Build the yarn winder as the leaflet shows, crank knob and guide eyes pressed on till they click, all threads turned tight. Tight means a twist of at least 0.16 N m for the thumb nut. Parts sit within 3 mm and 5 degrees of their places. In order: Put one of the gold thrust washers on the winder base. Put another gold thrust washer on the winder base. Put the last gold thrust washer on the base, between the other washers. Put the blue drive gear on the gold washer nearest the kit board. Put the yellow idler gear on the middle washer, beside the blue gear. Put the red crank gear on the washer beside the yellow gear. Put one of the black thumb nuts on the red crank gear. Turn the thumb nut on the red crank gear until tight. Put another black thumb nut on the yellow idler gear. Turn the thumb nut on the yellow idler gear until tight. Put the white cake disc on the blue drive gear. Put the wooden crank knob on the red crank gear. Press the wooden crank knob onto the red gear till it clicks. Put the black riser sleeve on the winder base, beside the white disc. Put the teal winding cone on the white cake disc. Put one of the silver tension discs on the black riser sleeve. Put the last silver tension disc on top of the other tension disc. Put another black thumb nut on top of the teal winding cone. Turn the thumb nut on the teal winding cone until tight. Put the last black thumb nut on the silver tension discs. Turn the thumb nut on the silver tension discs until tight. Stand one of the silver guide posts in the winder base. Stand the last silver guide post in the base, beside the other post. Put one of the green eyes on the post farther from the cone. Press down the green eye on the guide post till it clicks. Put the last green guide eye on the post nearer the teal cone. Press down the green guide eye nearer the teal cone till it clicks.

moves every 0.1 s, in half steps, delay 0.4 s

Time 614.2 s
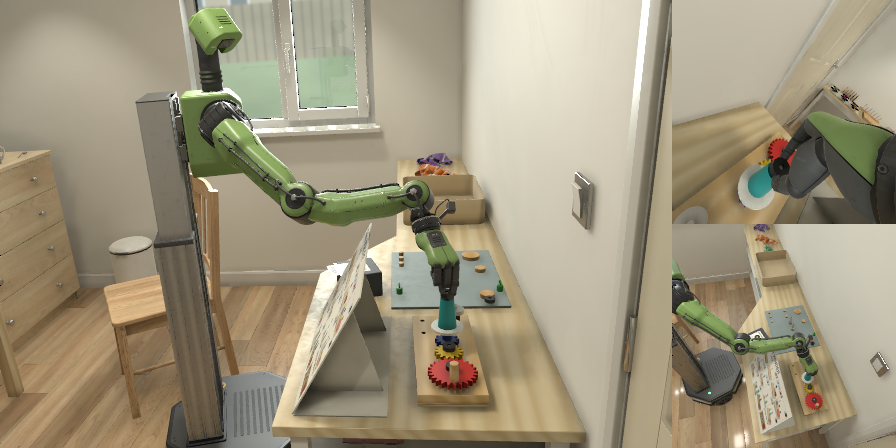C518 R554640539503600497527496404013t515526624i515565625m507545564r490542557e474598586

Rt495509500i505491499m500500502
Rt505512499i496488497r500500501
Rt512515499i492486496
Rt514509499r500500501
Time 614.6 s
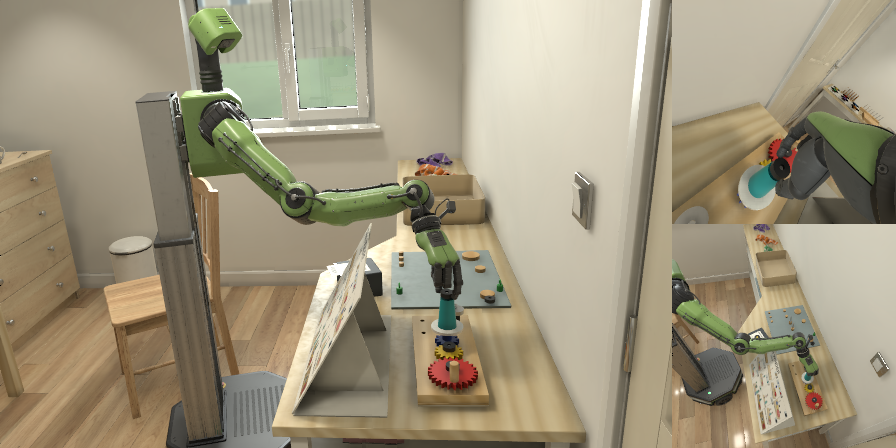C518 R554640540503600497527496404016t504525624i526566625m507545567r490541560e474598586

Ri493489496
Rt513509498m500500501
Rt513510498i493489495
Rt514511497i493489495
